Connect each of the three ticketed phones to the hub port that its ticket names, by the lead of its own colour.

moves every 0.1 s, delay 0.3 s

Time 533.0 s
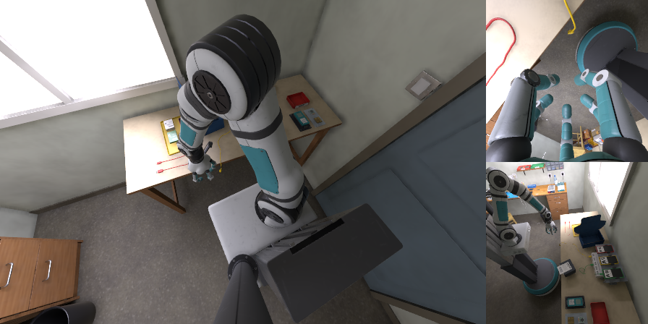C562 R452683333500600500519500402050t500467647i532490647m519527647r481526647l468489647e497533303

Rt500467505i543486503m519527505r481527505l457486503
Rt500455501i566479490m528538501r472538501l435479490
Rt500459496i558481484m526536496r474536496l443481484
Rt500472494
Ri516495490l483494489
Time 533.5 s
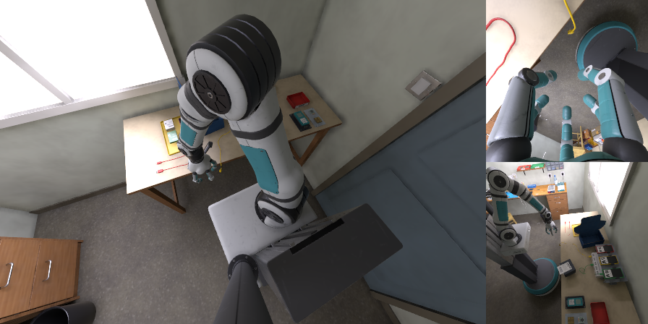C562 R452683333500600500519500402091t500445652i558481652m531543652r469543652l442481652e497533303

Ri511496492l490497493
Rt500499500i508497493l493498494
Rt500505501i506498495m500499500r500499500l494498495
R501503498503497497500t500513501m497496500r503496500
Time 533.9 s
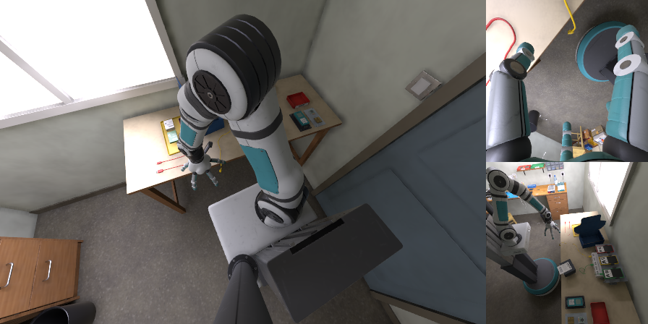C562 R452683333500600500519500402158t500410646i605466635m552571647r448572647l395466635e497533303

R502506497506495495500t500513500m495494500r505494500
R501508497508494493500t500510499m494492499r506492499
R502508497509493493500t500506499m494492499r506492499
R502508496508493493500t500505500m494492500r506491500
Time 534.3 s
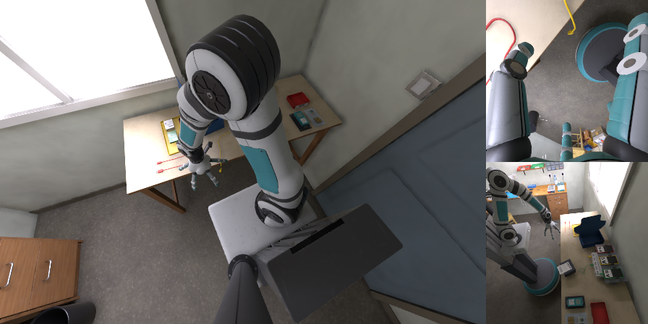C562 R452683333502600502520501402157t500415647i613463629m551570647r448571647l388464630e496534303

R502507496508493493500t500504500m494492500r506491500
R502507497508494494500t500505500m494491500r506491500
R502508497508494494500t500506500m493490500r507491500
R502508497508493493500t500507500m493490500r507491500
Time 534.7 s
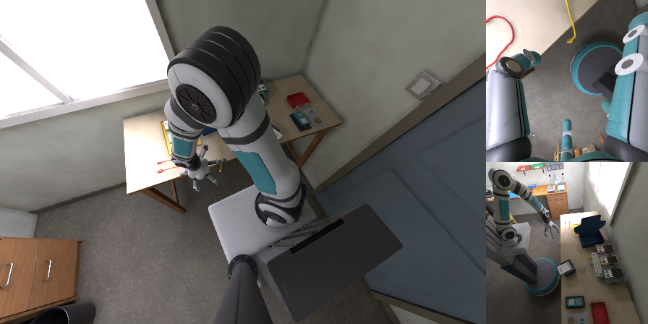C562 R453688332512598515532511406130t500427647i613463629m543559647r457559647l387463629e488537301

R501508497509493493500t500507500m493490500r507491500
R502508496509493493500t500507500m493491500r507490500
R502508496508493493500t500508500m493491500r507490500
R502508497508493494500t500508500m493490500r507490500
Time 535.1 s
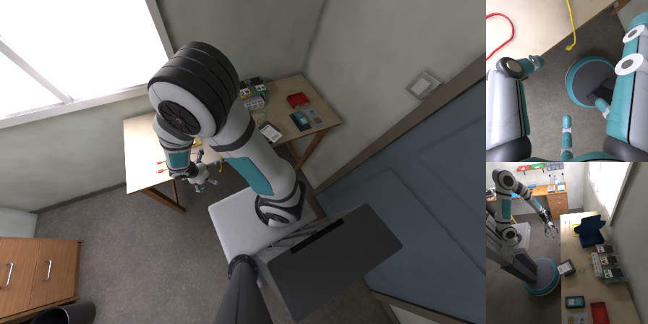C562 R453691331519594527541517410110t500433647i613463629m536549647r464550647l387463629e483539299

R502509497508494494500t500508500m493490500r507490500
R502509496508494493500t500509500m493490500r507490500
R502508496508493493500t500510500m493490500r507490500
R502508497508493493500t500511500m493490500r507490500
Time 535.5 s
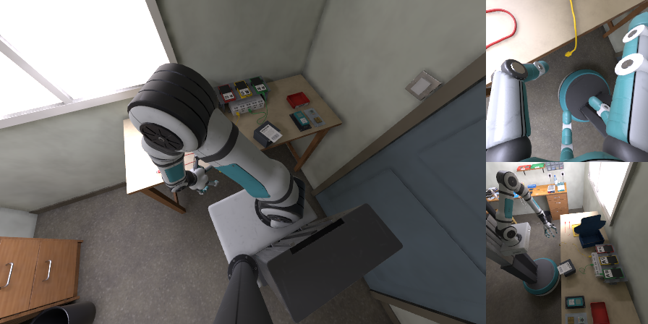C562 R454695330525587542553524419083t500444647i613463629m527537647r473537647l387463629e472546295

R503508497508494493500t500511500m497496500r503496500
R503509496508493493500t500511500m497496500r503496500
R502509496508493494500t500511500r502497500
R502508497508493494500t500506500m499499500r501499500
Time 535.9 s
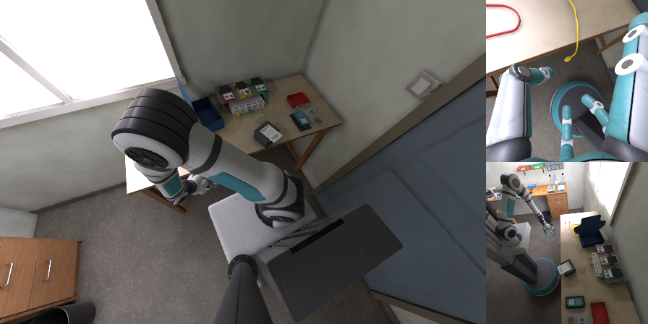C562 R454698329530578555564527428056t500456647i613463629m519526647r481526647l387463629e464553290

R503508497508493493500t500509496i499501501m494492496r506492496l502501502
R503509497508494493500t500501500i500500499m499499500r501499500l500501500
R502509497508494493500t500503500i500500499l499500500
R502509497508493493500t500506498i499500501m497496498r503496498l501500501
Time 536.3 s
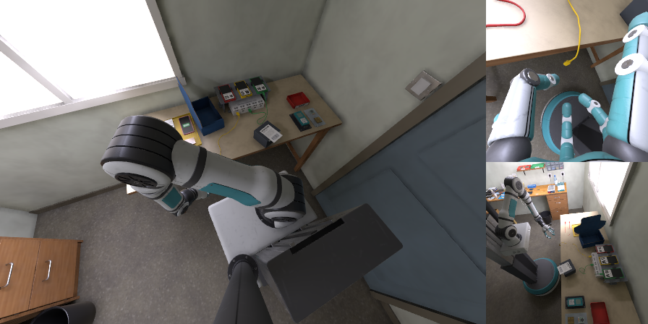C562 R455702328531568567573528438044t500468647i613463629m517524647r483523647l387463629e457561285

R502509497508493494500t500499501i501500499m501501501r499502501l500499500
R503509497508493494500t500500501
R503508497508494493500
R503507501506496495500l499500499
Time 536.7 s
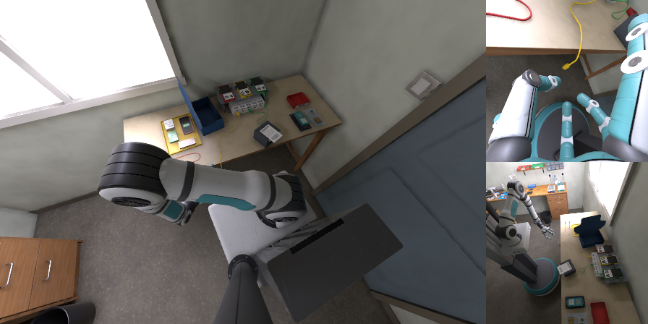C562 R455705327531557576581526447037t500472645i612464629m515521646r485521646l387463629e452569280

R503507507504499498500m501501500
R504507510502500499500
R504506510502501499500l498500498
R504506509502501499500
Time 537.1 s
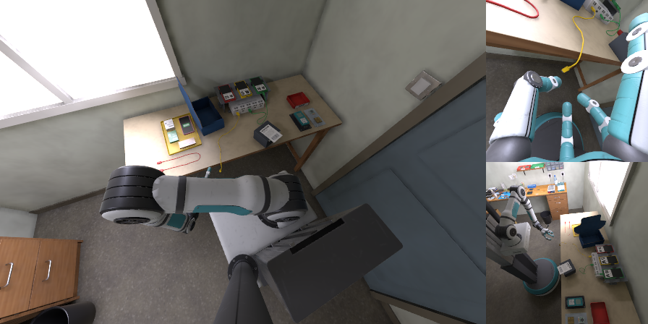C562 R456709327529545585587524458039t500472646i613464629m516522647r484523647l388463630e446580276

R503506509503501499500
R503506509503501499500l497499497
R504506509502500499500
R504506509502500499500
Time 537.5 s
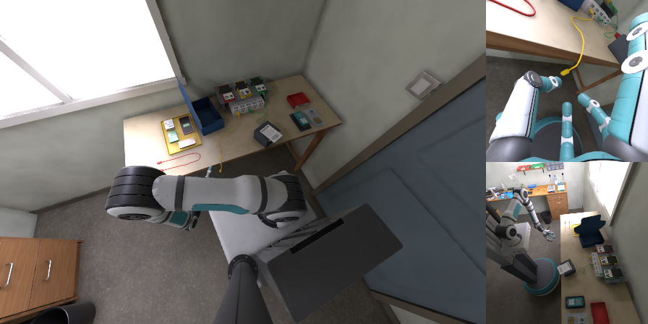C562 R457712331531542586587524457040t500472646i613464629m517523647r484523647l389464631e444585279

R503506509503501499500l498499498
R503506509503501499500
R504506509502500499500
R504506509502500499500
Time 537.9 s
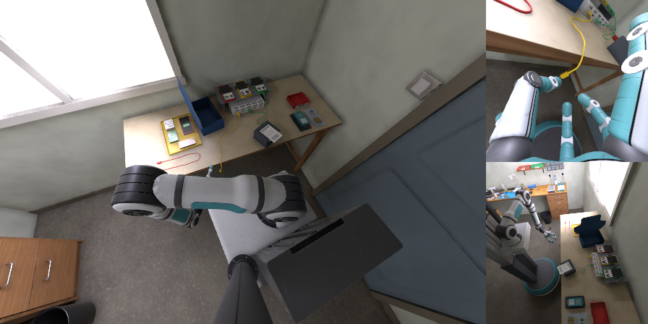C562 R458715335532538587587524457040t500472646i613464629m517523647r484523647l388464630e443590282

R504506510503501499500
R504506510503501499500
R503506508502500499500
R503504505502500499500
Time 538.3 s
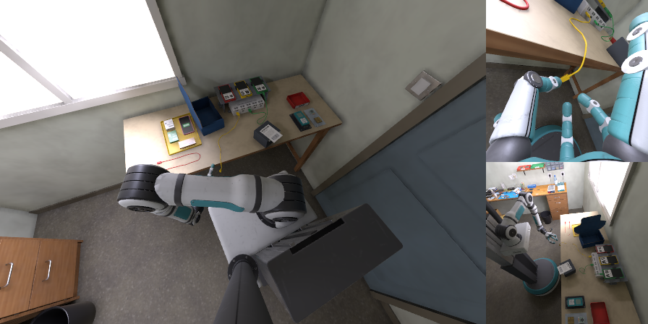C562 R460718340534534588587524457040t500472646i613464629m517523647r484523647l387463629e441595285

hold
hold
hold
hold
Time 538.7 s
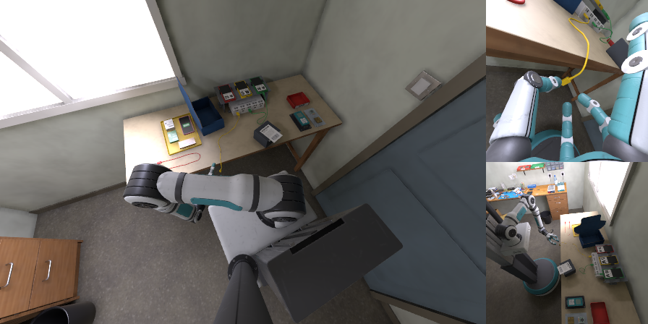C562 R461720343535530589587524457040t500472646i613464629m517523647r484523647l387463629e441599287

R503500506t500503500m498498500r501498500
R506502512500501500500t500503499i500500501m498497499r502497499l501500501
R507503515500501499500t500511495i498500502m493491495r507491495l503501503
R507503514t500500501i500500501m499499500r501499500l501500500
R507503514500501499500t500506498i497501503m497495498r503495498l501500501
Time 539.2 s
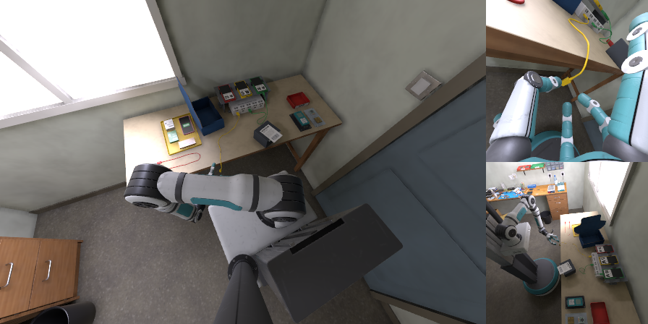C562 R461720344535530589587524458039t500473646i613464629m516522647r484523647l387463629e441599288

R508503513t500495502i501500499m502503502r497503502l498500498
R506502510t500497501l496499497
R504501507t500496502l497499497
hold
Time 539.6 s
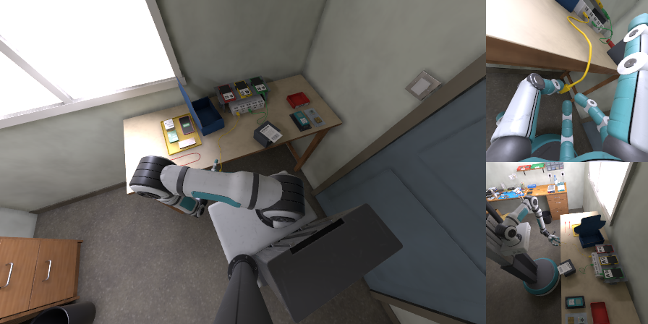C562 R464722350537530588587523456026t500479645i612464630m513517645r488517645l390464632e441602296

Rm501501501
hold
hold
R502499500
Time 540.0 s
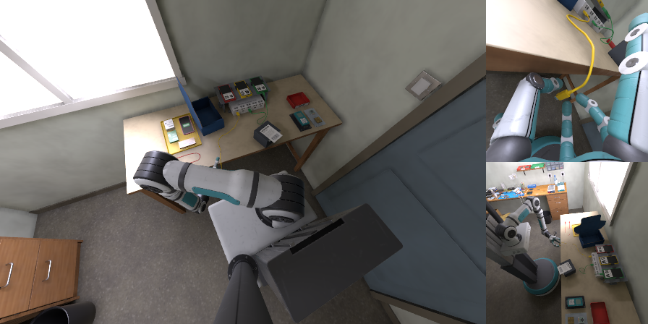C562 R465723353537530588587523456033t500475646i613464629m514519646r485520646l387463629e441602298

hold
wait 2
R502500501501497501500t500503500m498497500r502498500
R503500501502495502500t500505500m497496500r503497500
R502500500501496502500
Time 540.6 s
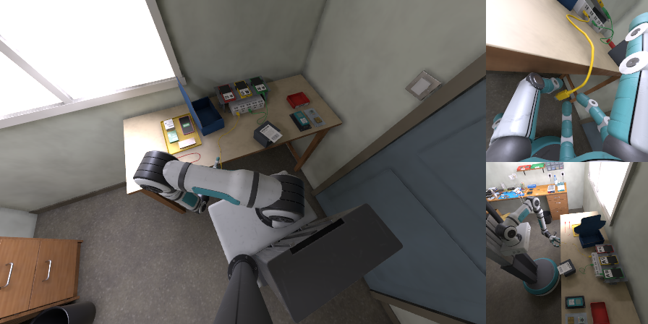C562 R465723353537530588587523456034t500475646i613464629m515520647r485520646l387463629e441602298

Rt500504498i499500501m497496498r502497499l501500501
R501499500t500510495i496501504m494491495r505492496l505501504
Rt500501500i500499500m499499500r500499500l501500500
Rt500504499i498501502m497497499r502497499l502501502
